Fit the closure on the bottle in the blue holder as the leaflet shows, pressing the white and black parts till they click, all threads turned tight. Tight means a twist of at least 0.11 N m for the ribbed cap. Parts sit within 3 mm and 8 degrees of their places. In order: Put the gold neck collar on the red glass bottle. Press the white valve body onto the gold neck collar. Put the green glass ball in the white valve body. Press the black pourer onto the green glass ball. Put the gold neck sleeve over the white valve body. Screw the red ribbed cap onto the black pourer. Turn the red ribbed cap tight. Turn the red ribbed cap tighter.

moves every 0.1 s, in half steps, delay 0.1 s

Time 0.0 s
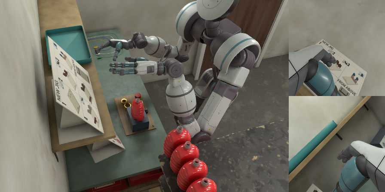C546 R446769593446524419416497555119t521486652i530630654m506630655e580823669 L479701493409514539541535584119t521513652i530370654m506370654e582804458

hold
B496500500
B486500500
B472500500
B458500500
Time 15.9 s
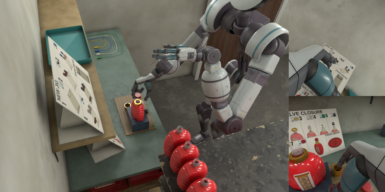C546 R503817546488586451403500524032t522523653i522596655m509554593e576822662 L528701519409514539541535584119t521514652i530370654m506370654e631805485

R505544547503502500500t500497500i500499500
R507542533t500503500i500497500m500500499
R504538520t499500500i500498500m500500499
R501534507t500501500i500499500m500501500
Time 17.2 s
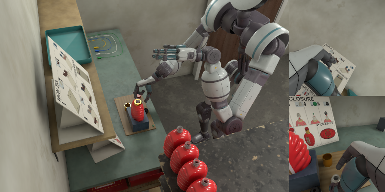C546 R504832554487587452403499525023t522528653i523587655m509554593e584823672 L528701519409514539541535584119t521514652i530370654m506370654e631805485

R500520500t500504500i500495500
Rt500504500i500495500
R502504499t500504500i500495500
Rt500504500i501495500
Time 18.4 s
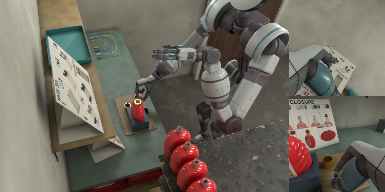C546 R504824553487587452403499525007t521537653i524575655m509554591e582823671 L528701520409514539541535584119t521514652i530370654m506370654e630805485

R495410463502498499500t503524492i504478492m500500496e448488437
R493408454500496500500m500500496e444486429
R493408451m500500496e442482424
R493406451500498500500t503523493m500500496e442476421
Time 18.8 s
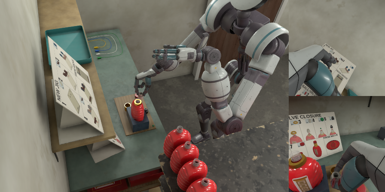C546 R503805545488587452403500523006t521538653i525575655m509555586e571820659 L528701519409514539541535584119t521514652i530370654m506370654e631805485

R493406451500498500500e444470417
R493410448500496500500m500500496e447466417
R492414444e448462416
R490422438500496500500e451460413
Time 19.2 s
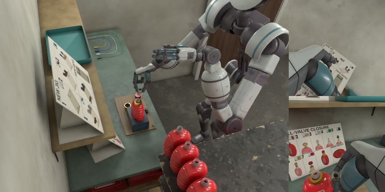C546 R501783532489587451402500521006t521538653i525575655m509555581e557812637 L528701520409514539541535584119t521514652i530370654m506370654e631805485

R489436431m500501498e461462418
R490470435500498500500
R493496448
R497520474
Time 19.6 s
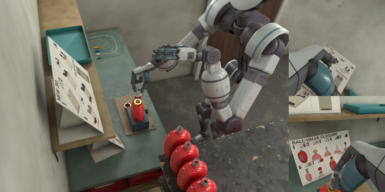C546 R499775520490587452402500520007t521538653i525575655m509556579e551807625 L528701519409514539541535584119t521514652i530370654m506370654e630804485

R499522493
R500518500
hold
R500500500
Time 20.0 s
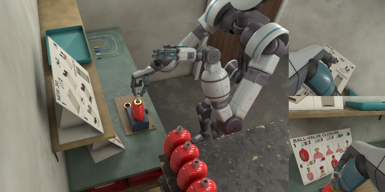C546 R499779518490587451402500520007t521538653i525575655m509556579e553808623 L528701520409514539541535584119t521514652i530370654m506370654e630804485

hold
R500502500t505523493
R498508501499500498500
R496512501499500496500
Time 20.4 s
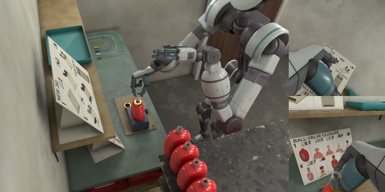C546 R499779518490587451402500520007t522538653i525575655m509556579e553808623 L528701519409514539541535584119t521514652i530370654m506370654e631804485

R496510501
R497506500
R500510500
R500514500
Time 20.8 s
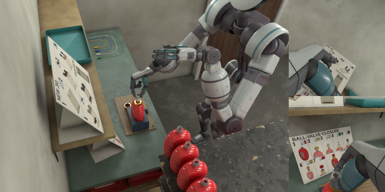C546 R499781518492587451402502520007t523538653i525575655m509556579e554809624 L528701519409514539541535584119t521514652i530370654m506370654e631804485

R501518502
R501522502
R499522498
R499514498e502502509
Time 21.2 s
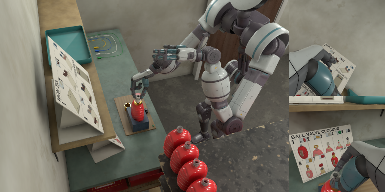C546 R499785518492587451402502520007t523538653i525575655m509556579e556810625 L528701520409514539541535584119t521514652i530370654m506370654e631805485

R500516500e502502512
R500516500
R502514499
hold
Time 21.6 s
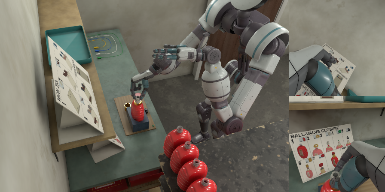C546 R499786519491586451402501520007t524538653i525575655m509556579e556811627 L528701520409514539541535584119t521514652i530370654m506370654e631804485

hold
hold
R500518497t502528490i504473489
R500526497t504542481i507459479
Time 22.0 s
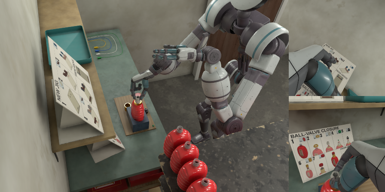C546 R499787518491586451402501520007t524538653i525575655m509556579e556811627 L528701520409514539541535584119t521514652i530370654m506370654e631805485

R500530497t504547477i506455474
R499532496i503454474
R499542498t504546477i506454474
R499548498
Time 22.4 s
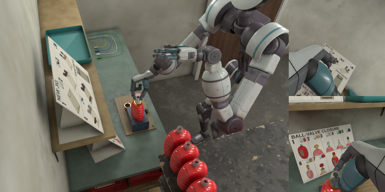C546 R499787518490586449402500519005t523540653i526575655m509556579e557811628 L528701520409514539541535584119t521514652i530370654m506370654e631804485

R499554498
R497560497
hold
hold
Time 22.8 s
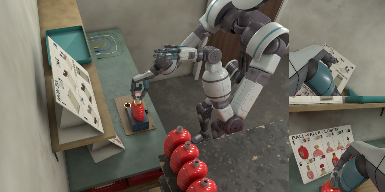C546 R499787519489585448402499519005t524540652i526575655m509556579e558812629 L529701520409514539541535584119t521514652i530370654m506370654e631805485

R496546495
R496530495
R496514495e492494491
R497500497e490490490
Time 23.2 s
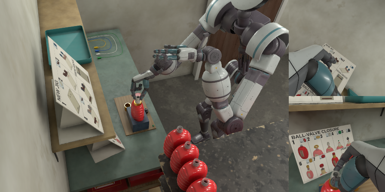C546 R499787518490586450402500519005t523540652i526575655m509556579e557812628 L528701520409514539541535584119t521514652i530370654m506370654e631805485

R497494500e491490489
R500490500e495490491
R500490500
hold
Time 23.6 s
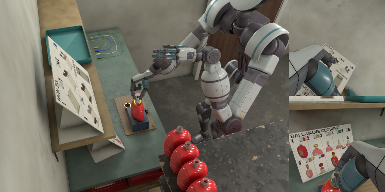C546 R498786518491587451402501520005t520541652i524576655m509556579e555810626 L528700520409514539541535584119t521514652i530370654m506370654e630804485

hold
hold
R501500502t506535486i506463483
R501504502t502512497i502487496
R501506502t500499500i500501500
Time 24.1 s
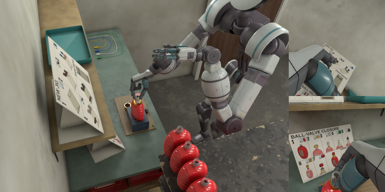C546 R498785518491587451402502520005t520540652i525576655m509556579e555810626 L528700519409514539541535584119t521514652i530370654m506370654e630804485

R501508502
Ri500501500
Rt500500499
Rt500498499i499502499
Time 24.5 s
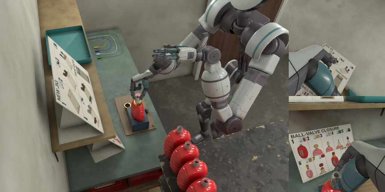C546 R499786518491587451402501520009t519538653i524578655m509556579e556810626 L528700520409514539541535584119t521514652i530370654m506370654e631804485

Rt501494500i499506499m500499504
Rt502492500i498508499m500499508
Rt502495501i499505500m500498509
R500504500t501498501m500500509
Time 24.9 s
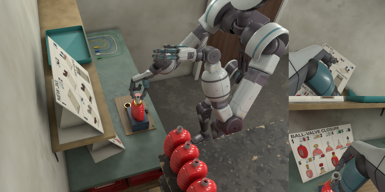C546 R499786518491587451402501520018t521531652i523585654m509554584e556810627 L528701520409514539541535584119t521514652i530370654m506370654e631804485

R500506500t501501501i500499501m500500503
Rm500500503
Rt500501500i500499500m500500503
hold
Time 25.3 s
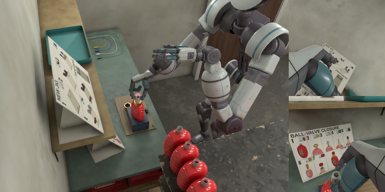C546 R499787518491587451402502520018t521531653i523585655m509554590e556811627 L528701519409514539541535584119t521514652i530370654m506370654e631804485

hold
Rt500499500i500502500
Rt500489502i499513502
Rt499473503i498529502
Rt500463500i499538499
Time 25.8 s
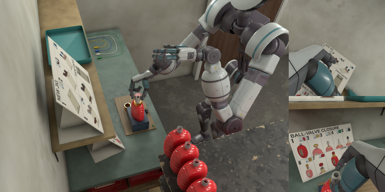C546 R499787518491587451402502520021t521529654i523588655m509554593e556811627 L528701519409514539541535584119t521514652i530370654m506370654e631804485

Rt501465497i500532496
hold
hold
hold
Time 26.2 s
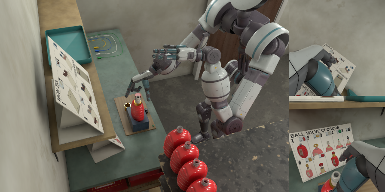C546 R499787518491587451402502520081t522490653i522628653m509554593e556811627 L528701519409514539541535584119t521514652i530370654m506370654e631804485

hold
R506488498504496502500t500507501i500497501
R511478494507490505500t500511501i500494502
R518482490512482508500t500512501i500490502
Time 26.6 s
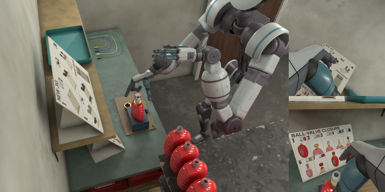C546 R500784518492588453401499516078t522493653i522627654m509554593e555809626 L528701520409514539541535584119t521514652i530370654m506370654e631804485

R524494488519476510500t499511500i499489501
R527498488521472513500t499510500i499489500
R528498487521472513500t500511500i500490500
R528500487521472513500t500510499i500490500e470476507
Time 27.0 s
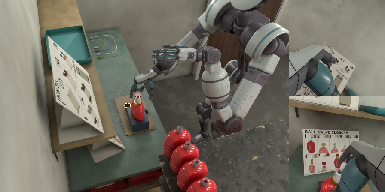C546 R504784516491593463400490499060t521504653i521614655m509554593e551806627 L528701519409514539541535584119t521514652i530370654m506370654e631804485

R530500486522470511500t500510493i500489496e470474507
R527500485522470511500t502512485i501490492
R527502485520470512500t502510483i502491487
R525506487521472513500i503492485
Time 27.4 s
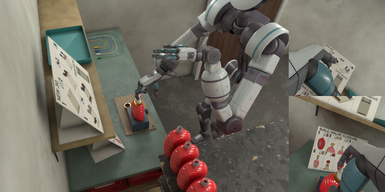C546 R510784513489597477404483476037t523519644i522600649m509554593e545801628 L528701520409514539541535584119t521514652i530370654m506370654e631804485

R525508490521472513500t501505493i503491488
R521510491520472512500t501507497i502491493
R521516491522472511500t500510498i501490498
R518516490522470511500t500509499i501490500
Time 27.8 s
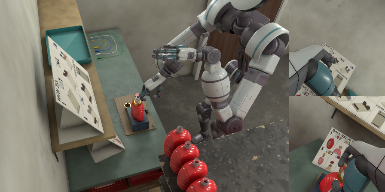C546 R515786512483598489413480454024t524527634i525588635m509554593e541797629 L528701519409514539541535584119t521514652i530370654m506370654e631804485

R516516492521470513500i501495500
R515522493521472513500t500501500i500496500e479478509
R515524493520472512500i500498500e479478509
R512526493520472512500t500501500
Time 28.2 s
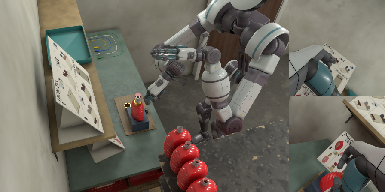C546 R519791510473596502430482431013t524533633i526580635m509554593e535791631 L528701519409514539541535584119t521514652i530370654m506370654e631805485

R511530494520472512500t500503500
R509532495522472511500t500499500i500499500
R510536497523472512500t501504498i501495498m500500498
R510544497521470513500t500501500i500499500m500501500
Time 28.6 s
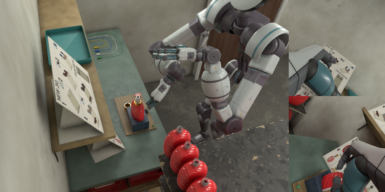C546 R520797510462592511447488416011t524535633i526578635m509554593e533788632 L528701520409514539541535584119t521514652i530370654m506370654e630804485

R510552497520470512500t500501500i500499500
R507564496519474510500t500501501i500503501m500500501
R507574496516478510500e500500513
R506580498511484507500
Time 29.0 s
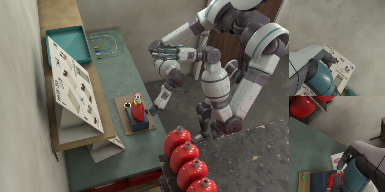C546 R521808509453587515463496407010t524536633i526578635m509555593e532788633 L528701520409514539541535584119t521514652i530370654m506370654e631804485

R504576499505490503500
R503576500503496500500
R500572500
R499570498e515520511
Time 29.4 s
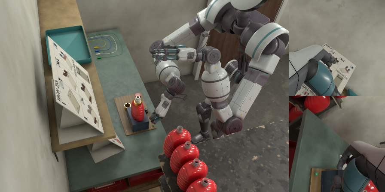C546 R522826509450585516469500405009t525537633i526580635m509554593e536792637 L528701520409514539541535584119t521514652i530370654m506370654e631804485

R500568500
R500556500
R500542500
R500520500
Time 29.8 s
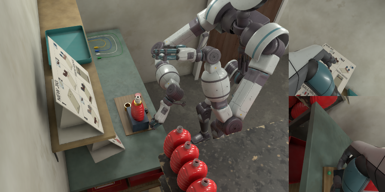C546 R522838509450585516469500405009t525537633i526580635m509554593e538795638 L528701519409514539541535584119t521514652i530370654m506370654e630805485

hold
hold
hold
R500502500
hold
